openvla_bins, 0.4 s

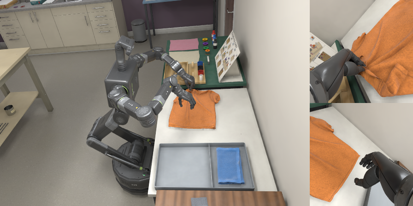R 209 16 1753, 5 78 62, 99 2 -10, 49, tips 15 15 124, 21 79 125, 4 79 125, -12 79 122, -27 80 109. L 281 -113 2118, 13 78 61, -93 -11 34, 0, tips 12 -46 124, 22 -52 126, 2 -50 125, -12 -47 122, -27 -49 110. Base. Camera 1305, -13 -78 -61

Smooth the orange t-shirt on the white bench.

143 159 151 128 141 126 255 128 112 127 128 142 128 128 144 128 128 145 128 128 142 123 130 137 137 127 122 124 0 128 128 128 128 128 128 128 128 128 128 128 128 128 128 128 128 128 128
